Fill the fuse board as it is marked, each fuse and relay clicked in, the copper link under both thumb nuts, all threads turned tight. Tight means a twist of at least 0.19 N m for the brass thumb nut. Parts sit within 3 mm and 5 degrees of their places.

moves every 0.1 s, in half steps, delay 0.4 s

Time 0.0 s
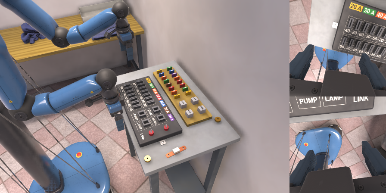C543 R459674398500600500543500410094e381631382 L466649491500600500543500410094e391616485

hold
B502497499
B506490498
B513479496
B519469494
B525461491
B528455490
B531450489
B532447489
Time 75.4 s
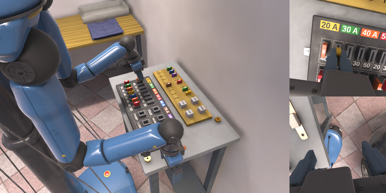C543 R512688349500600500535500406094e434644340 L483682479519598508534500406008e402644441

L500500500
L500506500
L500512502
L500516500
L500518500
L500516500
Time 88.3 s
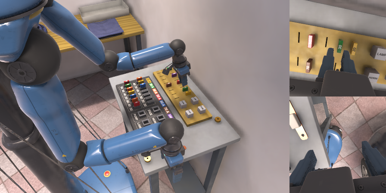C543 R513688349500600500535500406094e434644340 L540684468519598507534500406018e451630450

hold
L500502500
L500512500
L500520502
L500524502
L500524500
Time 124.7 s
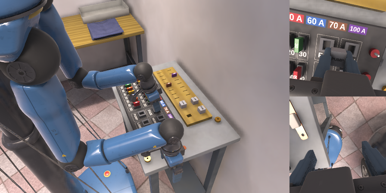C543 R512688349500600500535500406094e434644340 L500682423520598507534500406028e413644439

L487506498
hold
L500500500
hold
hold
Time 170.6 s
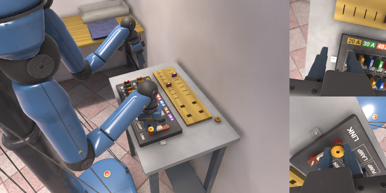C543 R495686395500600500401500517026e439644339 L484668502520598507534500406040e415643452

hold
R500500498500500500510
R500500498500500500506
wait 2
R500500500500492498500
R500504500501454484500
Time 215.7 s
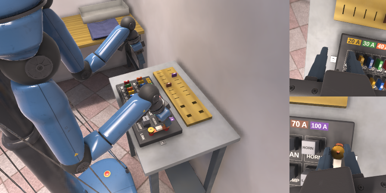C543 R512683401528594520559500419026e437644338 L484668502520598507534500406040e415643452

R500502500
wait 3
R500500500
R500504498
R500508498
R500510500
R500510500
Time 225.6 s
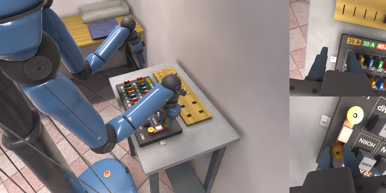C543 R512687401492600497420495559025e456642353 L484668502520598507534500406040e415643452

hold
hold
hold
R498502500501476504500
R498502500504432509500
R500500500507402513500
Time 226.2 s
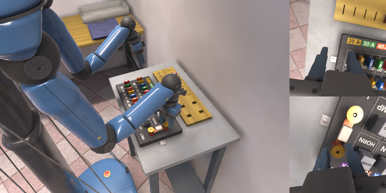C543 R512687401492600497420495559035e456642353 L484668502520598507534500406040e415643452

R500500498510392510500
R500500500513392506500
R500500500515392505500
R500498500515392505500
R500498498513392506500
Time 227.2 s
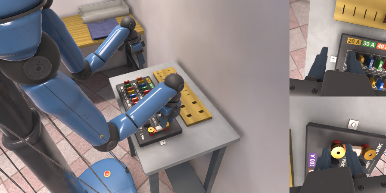C543 R512687401487599495435488425032e458642354 L484668502520598507534500406040e415643452

R500498500513392506500
R500498500515394505500
R500500500515394505500
R498500500513392504500
R498500500513392504500
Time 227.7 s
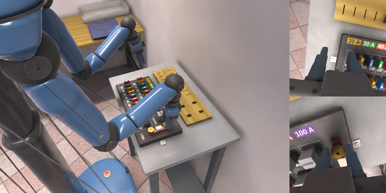C543 R512687401487599495523499403032e458642355 L484668502520598507534500406040e415643452

R500500500513392506500
R500500500513392506500
R500498500515392505500
R500498500515392505500
R500500498513392506500
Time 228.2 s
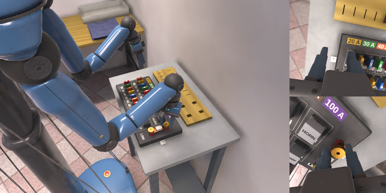C543 R512687401487599495597512480032e458642354 L484668502520598507534500406040e415643452

R500500500513392506500
R500500500515392505500
R500500500515392505500
R500500500511416504500
R500498500504460501500
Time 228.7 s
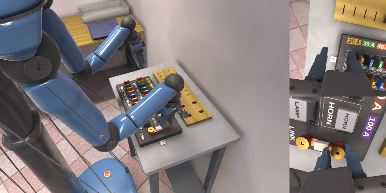C543 R512687401487599495566512574032e458642354 L484668502520598507534500406040e415643452

R500500500502490500490
hold
hold
hold
R500498500500500500495
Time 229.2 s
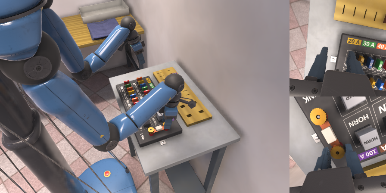C543 R512687401487599495492504600032e458642355 L484668502520598507534500406040e415643452

hold
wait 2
R500498500493546497500
R500498500487592496500
R500498500485608495500
R500498500483608495500
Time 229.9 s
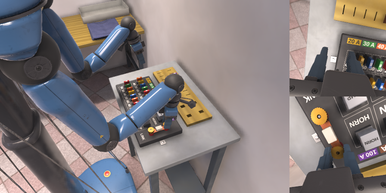C543 R512687401487599496492503600025e458642354 L484668502520598507534500406040e415643452

R500498500483608495500
R500498500485608497500
R500498500485608497500
R500498500485608497500
R500498500485608495500
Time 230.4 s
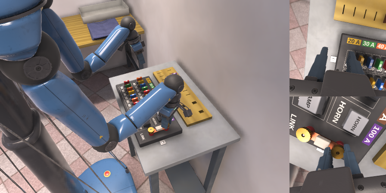C543 R512687401488599496563511577025e457642354 L484668502520598507534500406040e415643452

R500498502485608495500
R500498502485608495500
R500498502487608494500
R500498500487608494500
R500500500487608494500
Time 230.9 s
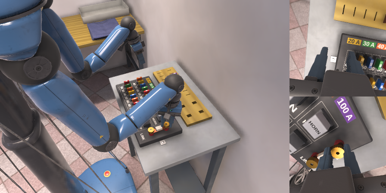C543 R512687401487599496598512484025e458642354 L484668502520598507534500406040e415643452

R500500500485608495500
R500500500485608495500
R500500500484608493500
R500498500484608493500
R500498500485608495500
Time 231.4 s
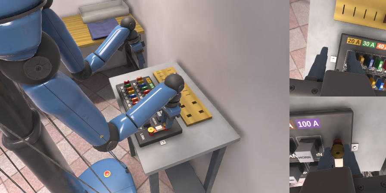C543 R512687401487599496536501407025e458642354 L484668502520598507534500406040e415643452

R500498500483608497500
R500498500483608497500
R500498500485608495500
R500498500485608495500
R500498500485608495500
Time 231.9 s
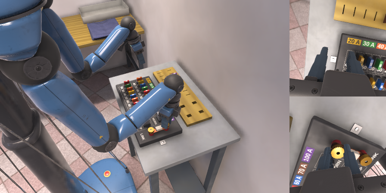C543 R512687401488599496447490416025e457642354 L484668502520598507534500406040e415643452

R500498500485608495500
R500498500487602496500
R500498500493564497500
hold
R500498500498502498500
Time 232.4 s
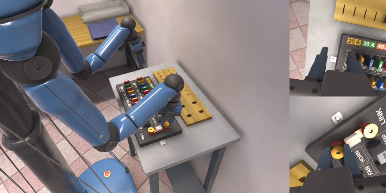C543 R512687401487599495402488514025e458642354 L484668502520598507534500406040e415643452

hold
hold
R500500500500500500510
R500500500500500500507
hold
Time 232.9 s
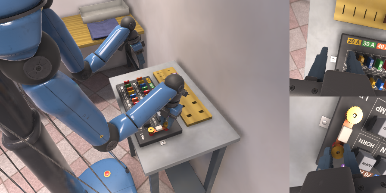C543 R512687401487599495420492559025e458642354 L484668502520598507534500406040e415643452

hold
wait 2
R498498500502492500500
R498498500506454501500
R500498498511414504500
R500500498513396506500
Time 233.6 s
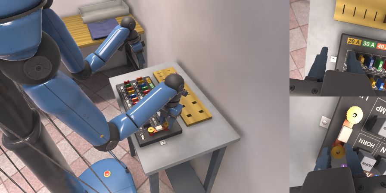C543 R512687401487599495420492559032e458642355 L484668502520598507534500406040e415643452

R500500500513392506500
R500500500513392506500
R500498500515392505500
R500498500515392505500
R500500500513392506500
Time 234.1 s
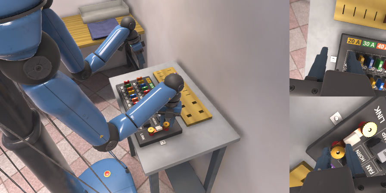C543 R512687401487599495401487498032e458642354 L484668502520598507534500406040e415643452

R500500500513392506500
R500500500513392506500
R500500500513392506500
R500500500513392506500
R500498500513392506500
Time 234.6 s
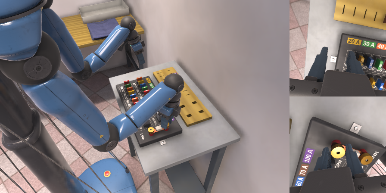C543 R512687401487599495452490413032e458642354 L484668502520598507534500406040e415643452

R500498500515392505500
R500500500515392505500
R500500498513392506500
R498500500513392506500
R500500500513392506500
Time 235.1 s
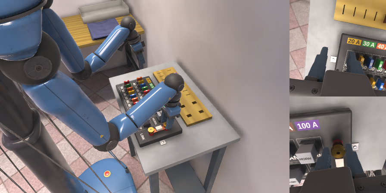C543 R512687401487599495551502414032e458642355 L484668502520598507534500406040e415643452

R500500500513392506500
R500498500515394505500
R500498500515392505500
R500500498513392504500
R500500500513392504500
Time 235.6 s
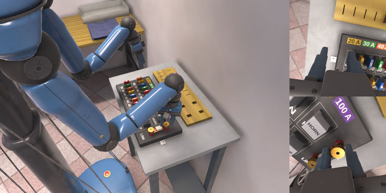C543 R512687401487599495599513491032e458642355 L484668502520598507534500406040e415643452

R498500500515392505500
R500500500515392505500
R500500500513400506500
R500498500507438503500
R500498500502478502490
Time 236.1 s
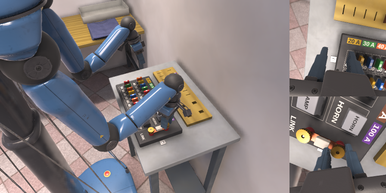C543 R512687401487599495558511581032e458642354 L484668502520598507534500406040e415643452

R500500500
hold
hold
hold
R500500500500500500495
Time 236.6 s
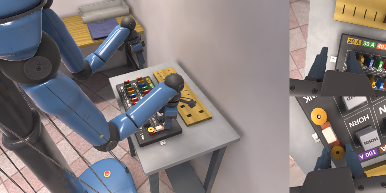C543 R512687401487599495492504600032e458642355 L484668502520598507534500406040e415643452

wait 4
R500502500
hold
hold
R500502500493546497500
R500502500489592494500
R500502500487608494500
R500500500485610495500
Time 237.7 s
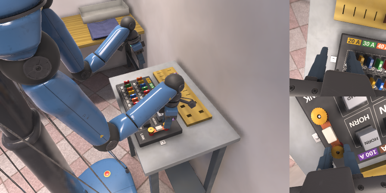C543 R512687401487599495492504600025e458642355 L484668502520598507534500406040e415643452

R500500500483610495500
R500500500483608497500
R500500500485608497504
R500500500485608497500
R500500500485608497500
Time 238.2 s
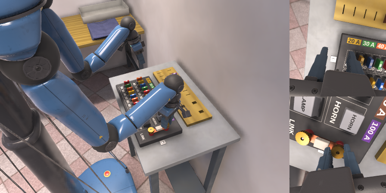C543 R512687401488599496571511570025e457642354 L484668502520598507534500406040e415643452

R500500500485608495500
R500500500485608495500
R500500500487608494500
R500500500486608493500
R500500500484608493500
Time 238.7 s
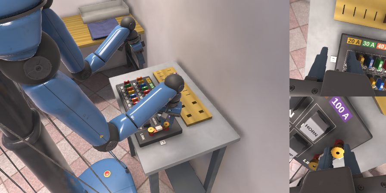C543 R512687401487599496596512474025e458642354 L484668502520598507534500406040e415643452

R500502500485608495500
R500502500485608495500
R500502500485608495500
R500500500485608495500
R500500500485608495500
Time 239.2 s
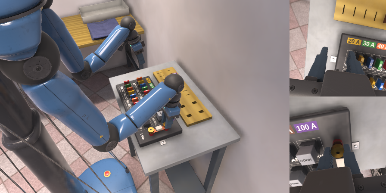C543 R512687401487599496526499404025e458642354 L484668502520598507534500406040e415643452

R500500500483608495500
R500500500483608495500
R500500500485608497500
R500500500485608497500
R500500500485608495500
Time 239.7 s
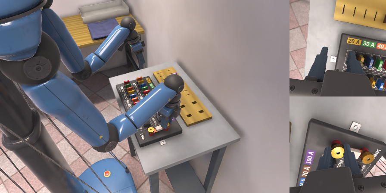C543 R512687401487599496431489429025e457642354 L484668502520598507534500406040e415643452

R500500500485608495500
R500500500487600496500
R500500500491562498500
R500500500497522496500
R500500500500504498500
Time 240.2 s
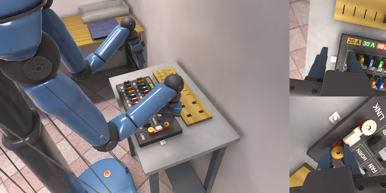C543 R512687401487599495402488515025e458642354 L484668502520598507534500406040e415643452

hold
R500500500500500500510
R500500500500500500507
hold
hold
hold
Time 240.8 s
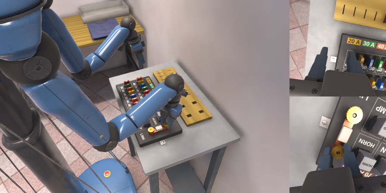C543 R512687401487599496420492560025e458642354 L484668502520598507534500406040e415643452

hold
R500498500500492500500
R500498500504454501500
R500500500511414504500
R500500500513396506500
R500500500515392505500
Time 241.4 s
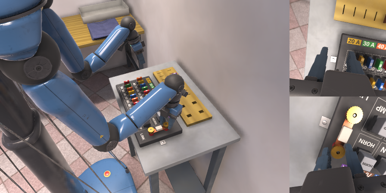C543 R512688401487599496420492560032e458642354 L484668502520598507534500406040e415643452

R500500500515392505500
R500500498513392506500
R498498498513392506500
R498498500513392506500
R500500500513392506500
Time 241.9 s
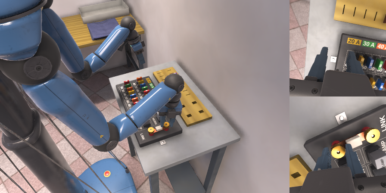C543 R512687401487599495402487488032e458642354 L484668502520598507534500406040e415643452

R500500500515392505500
R500500500515392505500
R500500500513392506500
R500498500513392506500
R500498500513392506500
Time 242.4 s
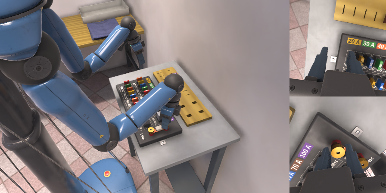C543 R512687401487599495461490408032e458642354 L484668502520598507534500406040e415643452

R500500500513392506500
R500500500515392505500
R500500500515392505500
R500500498513392506500
R500500500513392506500
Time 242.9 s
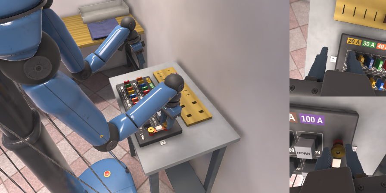C543 R512687401487599495567505426032e458642355 L484668502520598507534500406040e415643452

R500500500515392505500
R500500500515392505500
R498500500513392504500
R498498500513392504500
R500498500515392505500
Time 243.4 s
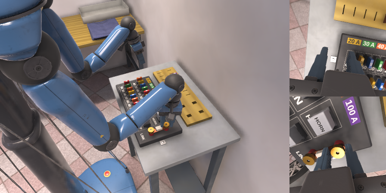C543 R512687401487599495597514521032e458642355 L484668502520598507534500406040e415643452

R500500500515392505500
R500500500513400506500
R500500498507438503500
R500500500502478500490
R500500500
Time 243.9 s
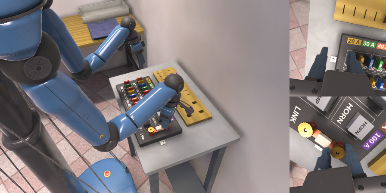C543 R512687401487599496530508595032e458642354 L484668502520598507534500406040e415643452

hold
hold
hold
R500500500500502500494
hold
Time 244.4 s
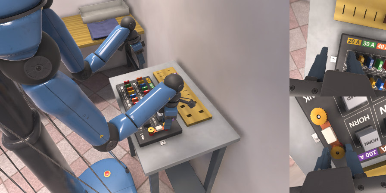C543 R512688401487599495492504600032e458642354 L484668502520598507534500406040e415643452

hold
R500500500496546499500
R500500500489592496500
R500498500485606495500
R500500500483606495500
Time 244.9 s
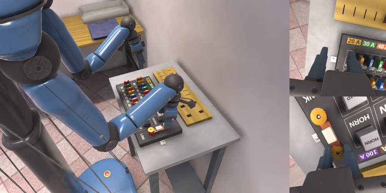C543 R512688401487599495493504600025e458642354 L484668502520598507534500406040e415643452

R500500500483608497500
R500500500483608497500
R500500500485608497500
R500500500485608497500
R500500500485608497500
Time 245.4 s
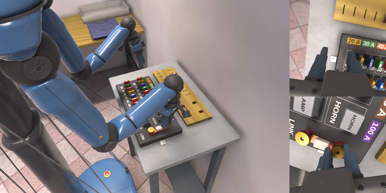C543 R512687401488599496570511570025e457642354 L484668502520598507534500406040e415643452

R500500500485608495500
R500500500485608495500
R500500500487608494500
R500500500486608493500
R500500500484608493500
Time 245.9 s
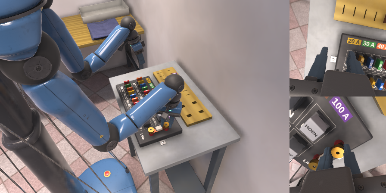C543 R512688401487599495596512474025e458642354 L484668502520598507534500406040e415643452

R500500500485608495500
R500500500485608495500
R500500500485608495500
R500500500485608495500
R500498500483608495500
